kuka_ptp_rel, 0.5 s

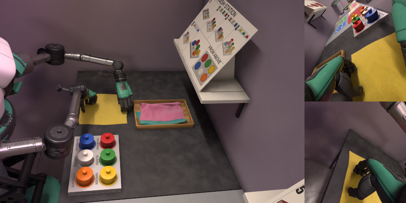R joints 93 -11 -94 79 -111 50 -161, 388 300 795, 0 1 -100, 24 97 1, 49, tips 14 15 124, 21 79 125, 4 79 126, -13 79 122, -28 81 110. L joints 82 61 -71 77 114 -69 -67, 577 302 794, 2 0 -100, -27 96 -1, 51, tips 15 -14 124, 21 -79 125, 4 -79 125, -13 -79 122, -27 -81 109. Torso joints 158. Base. Camera 544 -732 1694, 15 76 -64, 99 -11 10

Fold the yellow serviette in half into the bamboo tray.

R: PTP_REL {A1 -0.01, A2 1.01, A3 -0.21, A4 1.67, A5 -0.95, A6 -0.34, A7 1.01}
R: GRIP(10.2)
R: SET_thumb({thumb_x 0.7, thumb_y 24.4, thumb_z -5.7})
R: SET_index({index_x -0.9, index_y -16.0, index_z -2.1})
R: SET_middle({middle_x 0.8, middle_y -10.6, middle_z -1.9})
R: SET_ring({ring_x 0.0, ring_y -6.6, ring_z 0.1})
R: SET_little({little_x -0.1, little_y -6.8, little_z 0.0})
L: PTP_REL {A1 -0.26, A2 0.37, A3 0.15, A4 -0.06, A5 0.19, A6 -0.09, A7 -0.50}
L: GRIP(12.0)
L: SET_thumb({thumb_x 2.0, thumb_y -25.2, thumb_z -4.7})
L: SET_index({index_x 0.0, index_y 16.2, index_z -1.9})
L: SET_middle({middle_x 0.0, middle_y 11.3, middle_z -1.2})
L: SET_ring({ring_x 0.0, ring_y 6.9, ring_z 0.0})
L: SET_little({little_x -0.1, little_y 6.8, little_z 0.0})
SET_base({forward 0.0, left -0.2, turn_left -0.04})
